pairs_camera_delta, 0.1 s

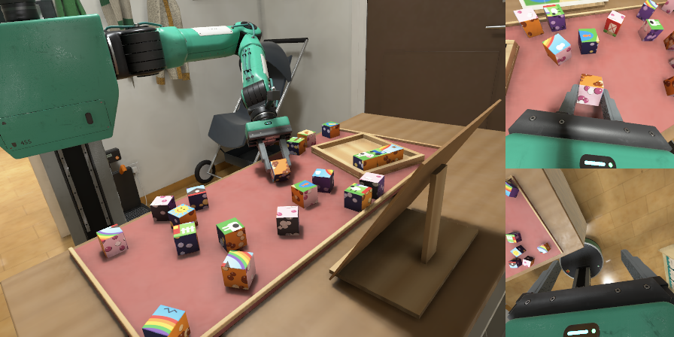R -491 -53 385, 11 91 41, -88 28 -38, 110. L 62 -9 839, 23 89 -38, -97 18 -15, 40. Base. Camera 385, -11 -91 -41

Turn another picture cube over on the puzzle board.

R: position x=+0 y=+0 z=+0 rotation rx=+0.0 ry=+0.0 rz=-0.1 | L: position x=-2 y=+6 z=+16 rotation rx=+0.5 ry=+0.0 rz=-0.1 grip=+12
